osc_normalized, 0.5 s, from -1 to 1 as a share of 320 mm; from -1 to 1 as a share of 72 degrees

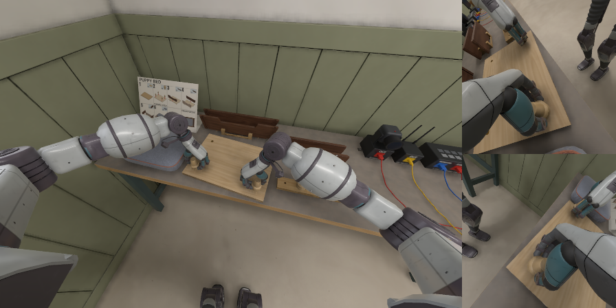R 500 -81 874, -3 -29 -96, 5 95 -29, 35, tips 12 30 152, 35 83 154, 9 87 154. L 596 239 870, 4 29 -96, 13 95 29, 39, tips 21 -28 153, 33 -87 155, 7 -88 154. Base. Head 5 50. Camera 129 7 1525, 64 6 -77, 9 -100 0

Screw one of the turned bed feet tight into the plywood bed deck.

[0.001, 0.000, 0.001, 0.000, -0.001, -0.194, 0.70, 0.012, -0.015, 0.006, 0.002, 0.003, 0.000, 0.001, 0.015, 0.007, 0.000, 0.002, 0.002, 0.000, 0.002, -0.409, 0.60, 0.000, 0.000, 0.000, 0.000, 0.000, 0.000, 0.000, 0.000, 0.000, 0.000, 0.000, 0.000, 0.000, 0.000]
